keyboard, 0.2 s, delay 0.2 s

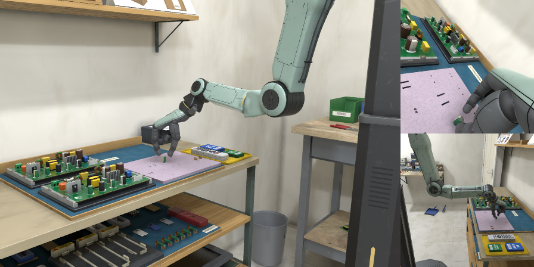R -125 355 1346, -5 100 1, -98 -6 20, 10, tips 19 36 149, 21 76 150, 8 53 89, -13 48 80. Base. Camera 418, 0 21 98, 100 -1 0

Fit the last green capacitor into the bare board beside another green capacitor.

> f4 x7 thumb 0 6 0 index 0 -6 0
